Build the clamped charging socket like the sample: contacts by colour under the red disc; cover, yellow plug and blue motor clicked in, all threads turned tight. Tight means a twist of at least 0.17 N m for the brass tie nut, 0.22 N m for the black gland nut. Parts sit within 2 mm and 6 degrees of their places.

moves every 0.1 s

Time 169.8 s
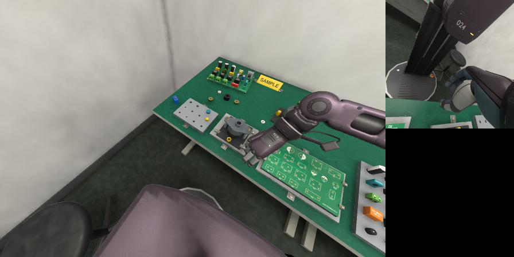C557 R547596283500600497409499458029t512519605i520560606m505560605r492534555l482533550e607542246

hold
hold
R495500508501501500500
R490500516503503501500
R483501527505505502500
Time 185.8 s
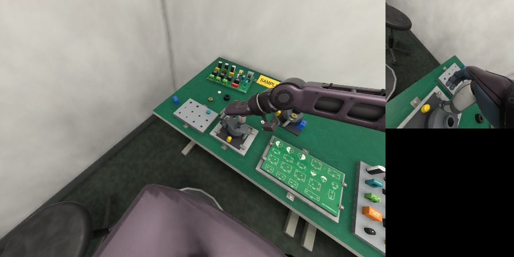C557 R533596315500600499412501547032t512517604i519562605m505562605r492534556l482533550e596533260

hold
R499500500 B500500502
B501500511
B503499525
B504499541
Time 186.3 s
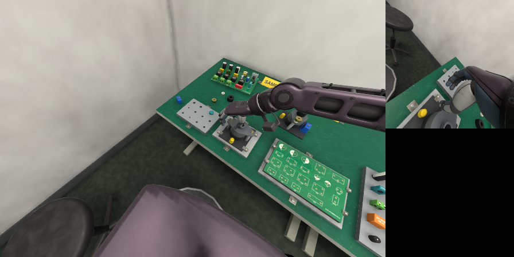C557 R533596316500600499412501547032t512517604i519562605m505562605r492534556l482533550e597533259

B506499554
B507499565
B508498572
B508498575
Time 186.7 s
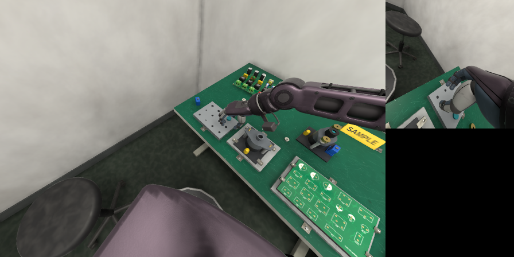C557 R533597315500600499412501547032t512517604i519562605m505562605r492534556l482533550e597533257

B508498577
B508498576
B507498569
B506499561
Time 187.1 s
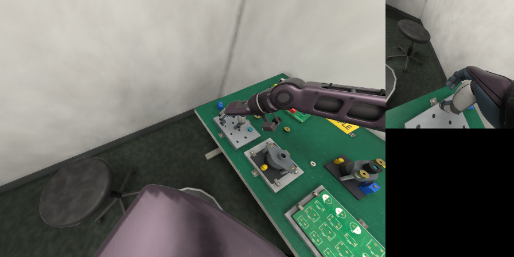C557 R533597315500600499412501547032t512517604i519562605m505562605r492534556l482533550e597533258

B505499550
B504499535
B502499521
hold
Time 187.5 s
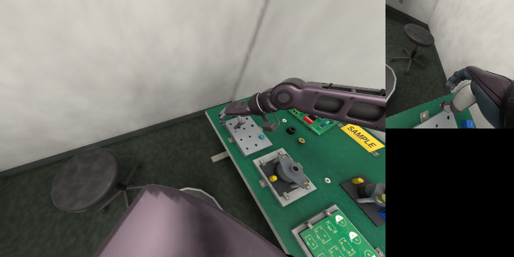C557 R533597315500600499412501547032t512517604i519562605m505562605r492534556l482533550e596533260

hold
hold
hold
R501500505500503500500t500495500i500505500m500505500
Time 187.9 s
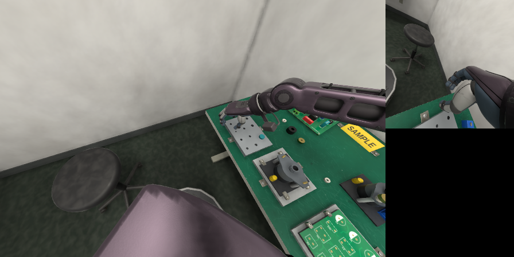C557 R533597316500600499412501547033t512517604i519562605m505562605r492534556l482533550e596533260

R503500511500507500500t500492500i500507500m500508500
R505500517500512500500
R506501521500516500500
R507501524501519500500
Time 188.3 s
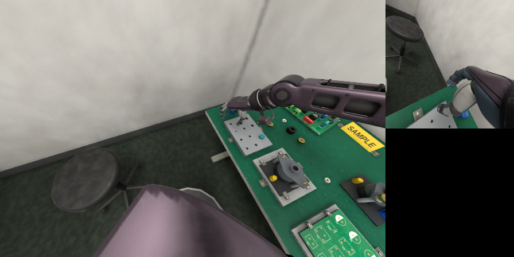C557 R535597323499600498422501563047t512509604i519569605m505569605r492534556l482533550e595531262

R507501524501519499500
R508500525501519499500
R508500525500519500500
R508500525500519500500e482487510
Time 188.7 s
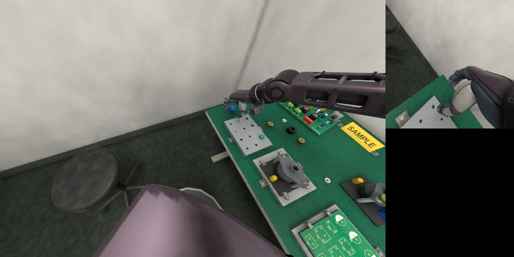C557 R539597333499600499442501581048t512509604i519569605m505569605r492534556l482533550e590527266

R508501526501520499500e479486512
R507500525501519499500e482492512
R508500526501519500500e487500512
R508501525500520500500e489506512
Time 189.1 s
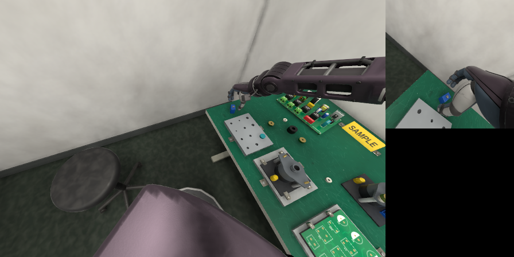C557 R543597344499600499465500594048t512509604i519569605m505569605r492534556l482533550e583523270

R508502525500520500500e490510512
R507504525501520499500e490513513
R507508523501519499500e491517513
R506513519501519499500e492521513
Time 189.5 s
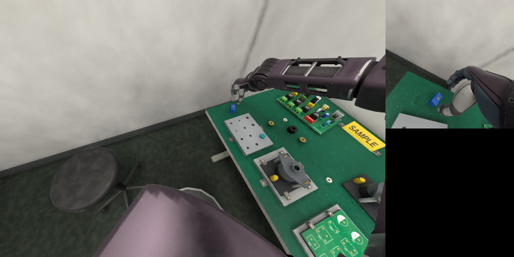C557 R546599354500600500493500600048t512509604i519569605m505569605r492534556l482533550e579528275

R505518514500518500500e493522511
R502522509500514500500e495524509
R500522504501509500500e499525506
R499520501501505499500
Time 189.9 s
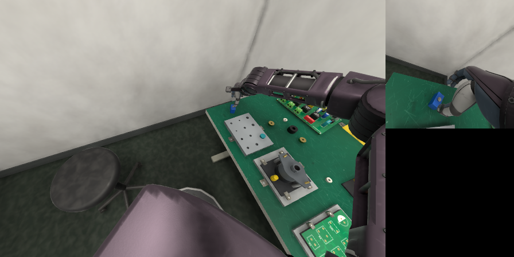C557 R547608357500600500511500599048t512509604i519569605m505569605r492534556l482533550e577538279

R499515500
R499508499
R499503499
hold
hold
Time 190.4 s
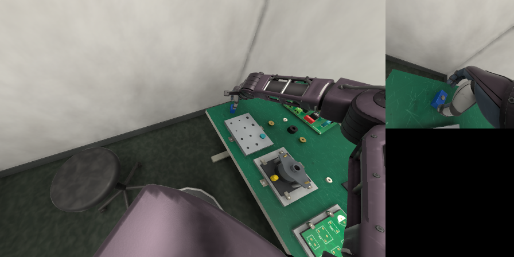C557 R547611357500600500511500599048t512509604i519569605m505569605r492534556l482533550e577541280

hold
hold
hold
R500498500
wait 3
R500506498
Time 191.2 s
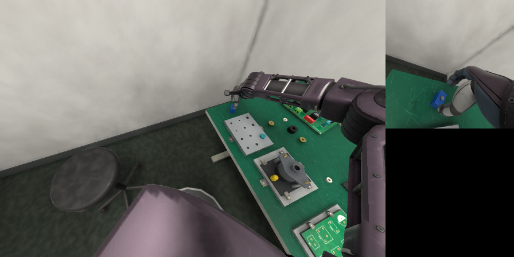C557 R548610357500600500511500599048t512509604i519569605m505569605r492534556l482533550e577541280

R502512497e503512500
R502515497e505516498
R501514498e503518500
R500512499
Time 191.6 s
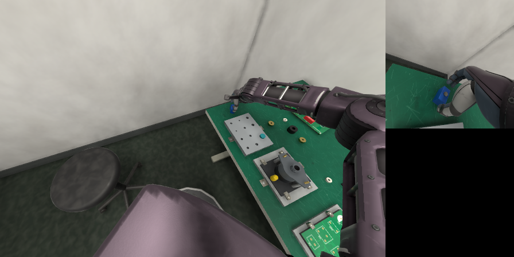C557 R549616356500600500512500599048t512509604i519569605m505569605r492534556l482533550e579546279

R499509500
R499505500
hold
hold
Rt500506500i500495500m500495500
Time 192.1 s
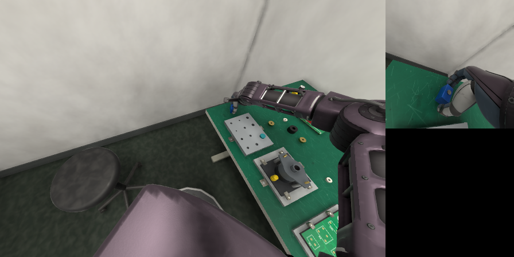C557 R549618356500600500511500599048t512509604i519569605m505569605r492534556l482533550e578548279

hold
Rt500506500i500495500
Rt500504500i500495500m500495500
Rt500504500
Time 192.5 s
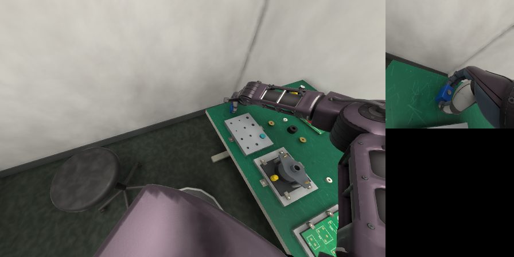C557 R549618356500600500511500599036t512515604i519563605m505564605r492534556l482533550e578548279

Ri500496500m500496500
Rt500501500i500496500m500496500
Rt500499500i500501500m500495500
Rt501508498i500497499m500497499r500500499
R499500499t502519496i500493499m500495498r500500497l500500498
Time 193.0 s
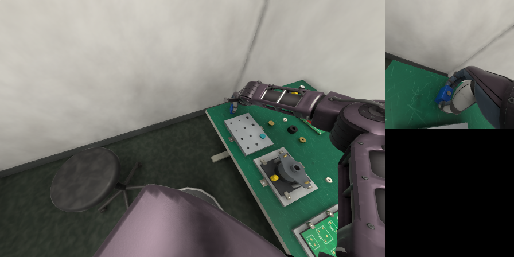C557 R549618356500600500511500599032t512516604i520560605m505559605r492534556l482533550e578548279

R499498499t502526493i499489498m499491497l501500498
R499490499t502523494m499490497
R499479500t502523493i498487497m499488496r500500498l501500498
R499466500r500500498
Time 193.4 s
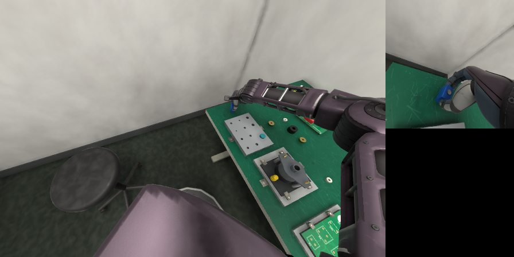C557 R549615356500600500511500599029t513519604i519560605m505560605r492534553l483533548e579546279

R500456498r500500498l500500498e503472496
R502450494500498500500e508466489
R507452487500496500500r500500498l500500498
R516464474500494500500
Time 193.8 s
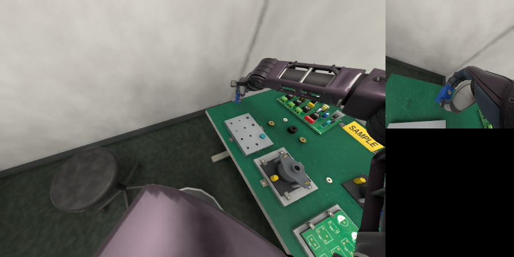C557 R550596354500600500509499600029t513519604i519560605m505560605r492534551l482533545e583534275

R523480462499493500500
R528492455499492500500t501523493m500488496r500501498l500501499
R528497453499491500500e535495455
R528500452500491500500e532498453
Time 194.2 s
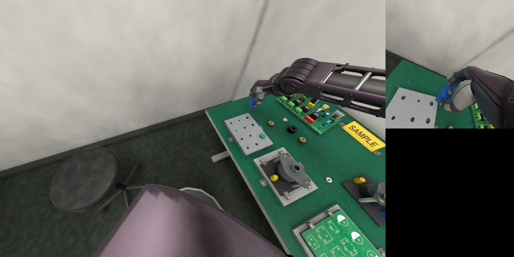C557 R560591338500600500498500600029t512519604i519560605m505560605r492534549l482534544e596530259

R529501452500491500500e529499450
R529501452499491500500r500501499l500501499
R528501453499491500500
R528500453499492500500
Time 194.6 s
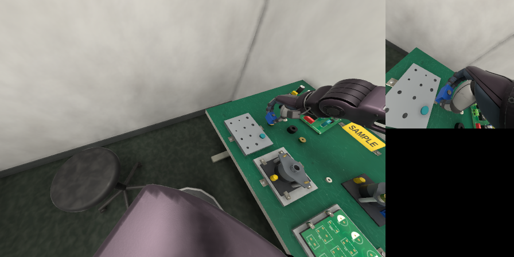C557 R572591318500600500486500599029t512519604i519560605m505560605r492535548l482535543e607531238

R529500453499492500500
R529500453499491500500
R528502453499491500500
R529504453499491500500
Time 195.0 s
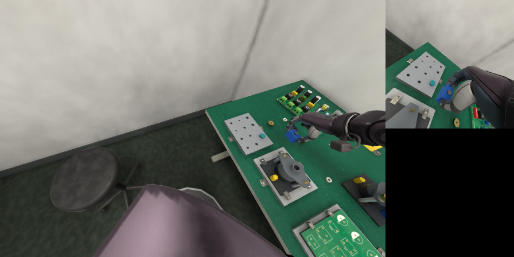C557 R584591299500600500474500597029t512519604i519560605m505560605r492535547l482535543e612536215

R527508456499492500500
R522522464499492500500
R515535476500493500500e497513478
R507538488e499508494
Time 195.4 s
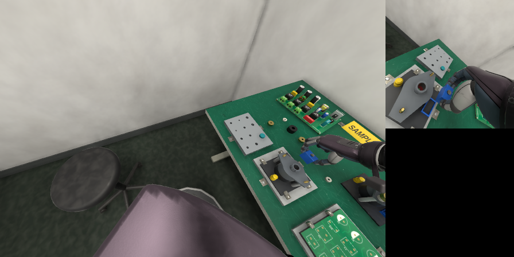C557 R593599285500600500463500593029t512519604i519560605m505560605r492535547l482535543e611543200

R502531497e501507501
R499522500
R499516500
R499509500
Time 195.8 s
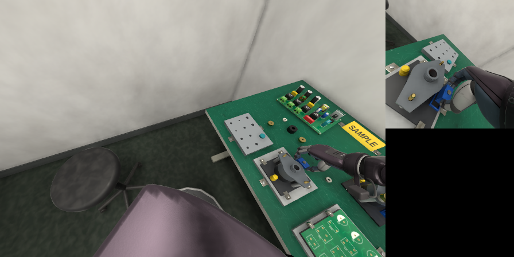C557 R594609284500600500463500593029t512519604i519560605m505560605r492535547l482535543e611545200

hold
hold
hold
R500499499
R502500499501500502500
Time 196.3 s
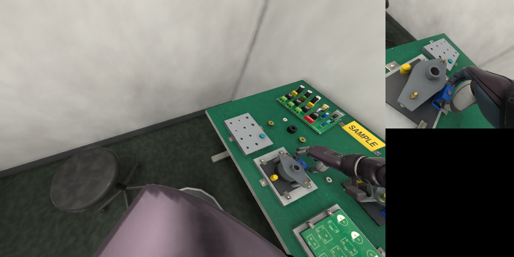C557 R594610284500600500463500593029t512519604i519560605m505560605r492535547l482535543e611546200

R503501499
R501503499
R499505499
R499505500
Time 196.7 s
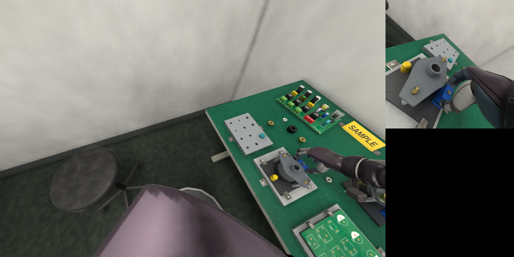C557 R595612283498600501463498593029t512519604i519560605m505560605r492535547l482535543e611546200

R499504501
R499504501
R499503500
hold
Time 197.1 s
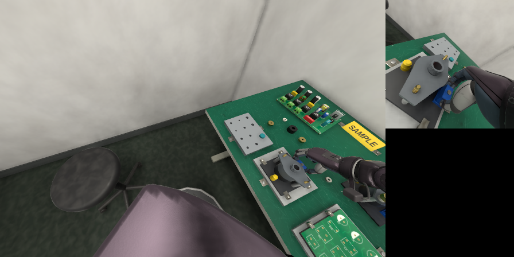C557 R595613283498600501463498593029t512519604i519560605m505560605r492535547l482535543e611547201

hold
R499500500
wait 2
R499502500t502528490i499484495m500486494r499501500
R499504500t505542479i498476491m499478490
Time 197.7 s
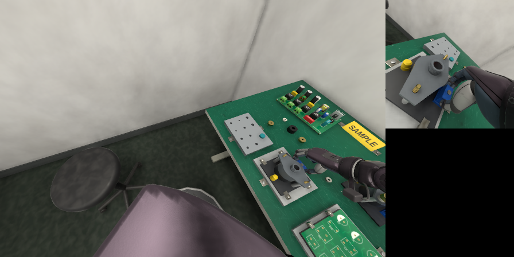C557 R595614283498600501463498593028t512519604i519560605m505560605r492535547l482535543e612547201

R499506500t507548471i497472488m499474487
R499508500t508549470i497471488m499473487
R499509500
R499512500t507549469i494472488r500500499
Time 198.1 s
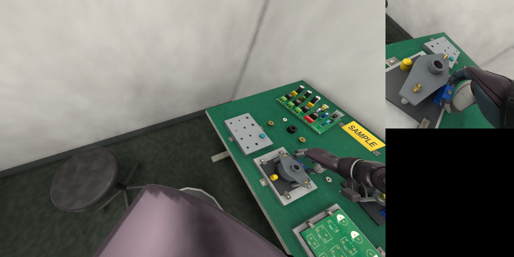C557 R595614284498600502463498593027t512519604i521558605m507559605r491536547l482535543e612547201

R499514499t508550468i495473489m497474487
R499515499499500501500
R499516499
R499514499
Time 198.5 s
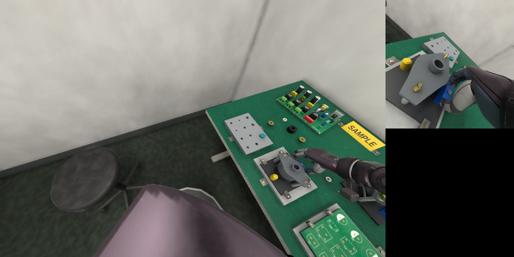C557 R596615284498600502464497593027t512519604i522558605m506559604r491536547l482535543e612548202

R499507499
R499501499
R499500499
hold
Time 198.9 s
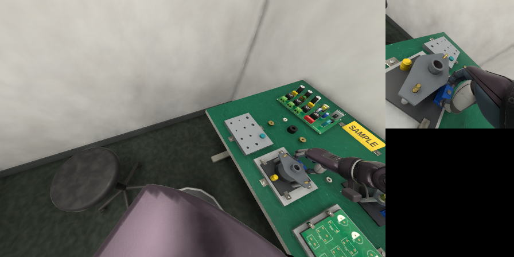C557 R595614283498600501463498593027t513519604i523558605m506559605r491536547l482535543e612547200

hold
Rt505542480i495479493m499480491
Rt501516496i498493498m500493498
Rt500499500i500501500m500501500
Rt500497500i501503500m499503500
Rt500495500i501504500m499504500
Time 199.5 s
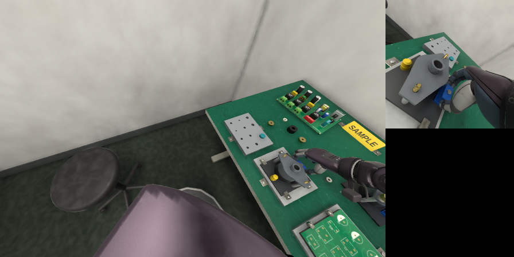C557 R595614283498600501463498593032t512517604i522561605m506561605r491536547l482535543e612547200

Rt500490500i500509500m499509500r500499504l500499503
Rt500494500i498508500m500509500r500499503
Rt500498500i498503500m500503500r500498506l501498505
R498498501i498499500m500498500r500500503l500500503
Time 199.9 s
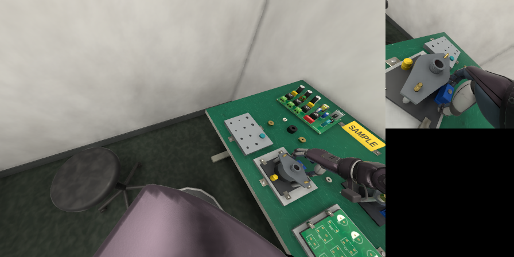C557 R595615283497600501463498593047t512510604i521569605m505570605r491534551l482534546e611547200

R498489501t500502500r500500503
R499478500r500500502l500500501
R500466500i500499500r500499503l500500501
R499460500r500500502
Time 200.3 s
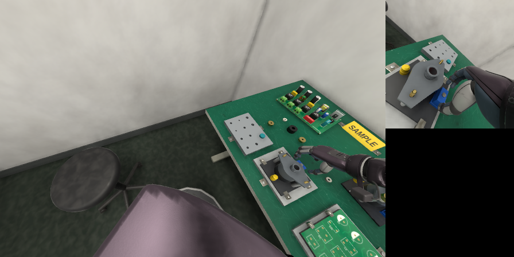C557 R595607283498600501463498593043t512512604i520567605m505567605r491534554l482534548e611546198

R499462501r500500501l500500501
R499472500
R499485500
R499494500
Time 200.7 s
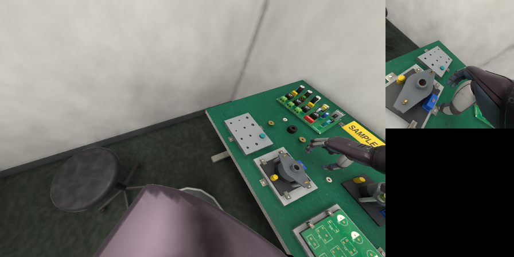C557 R595595283498600501463498593043t512512604i520567605m505567605r491534555l481534549e610544196

hold
hold
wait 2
R499501501
hold
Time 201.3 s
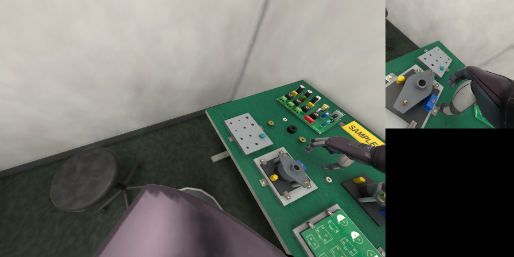C557 R595595283497600501463498593043t512512604i520567605m505567605r491534555l481534549e611544197

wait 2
Ri499501500m500499500
Rt500495501i498507501m499492497
Rt500487501i496515501m499476482
Rt501481500i495519499m500472466
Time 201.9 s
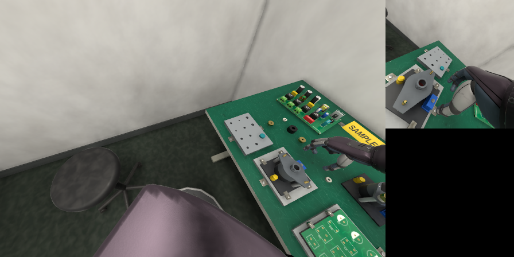C557 R595595283497600501463498593048t512503606i517579607m504549594r491534555l481534549e611544197

Rt501483498i495514497m500480464
Rt500490498m501492479
Rm501498492
Rm500500496
